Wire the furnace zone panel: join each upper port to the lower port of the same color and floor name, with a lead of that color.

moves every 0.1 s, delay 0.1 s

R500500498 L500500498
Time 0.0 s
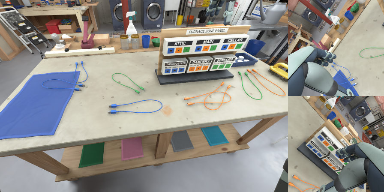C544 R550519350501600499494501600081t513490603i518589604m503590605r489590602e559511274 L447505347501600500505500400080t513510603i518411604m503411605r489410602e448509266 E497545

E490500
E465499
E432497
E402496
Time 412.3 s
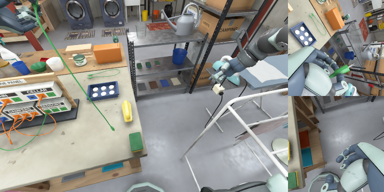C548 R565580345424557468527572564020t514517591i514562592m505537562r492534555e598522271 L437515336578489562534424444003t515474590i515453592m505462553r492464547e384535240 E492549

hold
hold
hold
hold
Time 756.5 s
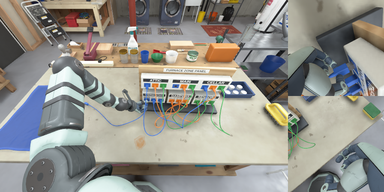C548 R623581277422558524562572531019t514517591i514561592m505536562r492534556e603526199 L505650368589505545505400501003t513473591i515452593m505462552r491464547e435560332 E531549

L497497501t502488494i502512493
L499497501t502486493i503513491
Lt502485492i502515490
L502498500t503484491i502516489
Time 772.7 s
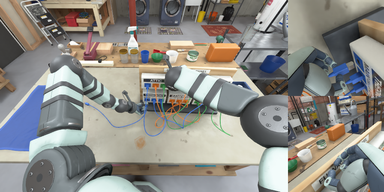C549 R534592377470550581594500535005t514527591i515552592m505536562r492534556e554544275 L505649364589507546507400503002t513472591i515452593m505462552r491463546e435558331 E531549

R500511497e501511505
R500507497
hold
R501500498
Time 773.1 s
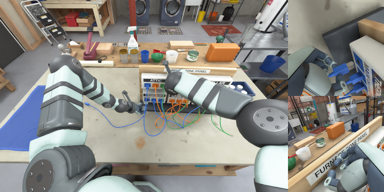C549 R534597378470549581594500535005t514527591i515552592m505536562r492534556e556548276 L505649364589507546507400503002t513472591i515452593m505462552r491463546e435558331 E531549

R501500498
hold
hold
hold
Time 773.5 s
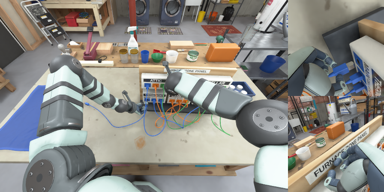C549 R534598378470549581594500535005t514527591i515552592m505536562r492534556e556549277 L505649364589507546507400503002t513472591i515452593m505462552r491463546e435558331 E531549

R500498498
hold
R500498497
hold
hold
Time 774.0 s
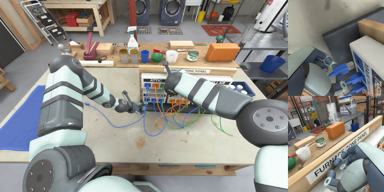C549 R534597377470550581594500535005t514527591i515552592m505536562r492534556e556548276 L505649364589507546507400503002t513472591i515452593m505462552r491463546e435558331 E531549

hold
R501504498
R501511498
R500516498
R500517499
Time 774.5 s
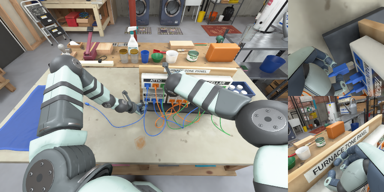C549 R534600377470550581594500535005t514527591i515552592m505536562r492534556e556550277 L505649364589507546507400503002t513472591i515452593m505462552r491463546e435558331 E531549

R500515500500500500500
R500509500
R500510500
R500511500
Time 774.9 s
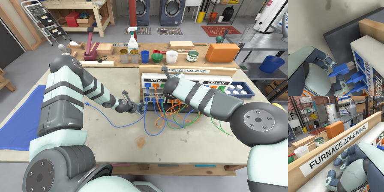C548 R535603378471549582594498534005t514527591i515552592m505536562r492533555e555552279 L505649365589507546506400502002t513472591i515452593m505462552r491463546e436559332 E531549

Rm501501501r500501500
R500512499
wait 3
Rr499500501
hold
